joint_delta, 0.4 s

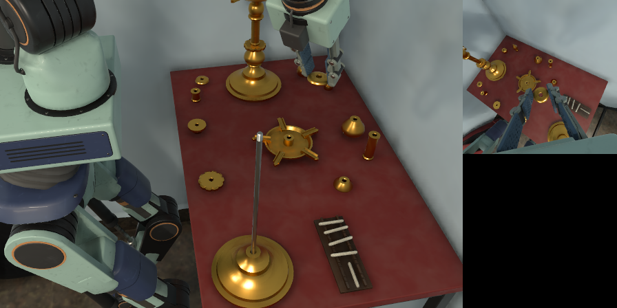R joints 51 8 30 128 34 38 -93, 444 -53 1028, 33 31 -89, 69 -72 1, 36. Torso joints 375. Base. Camera 193 -650 1466, 12 69 -71, 99 -17 0

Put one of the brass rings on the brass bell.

R590410422496514638441486 B500500500
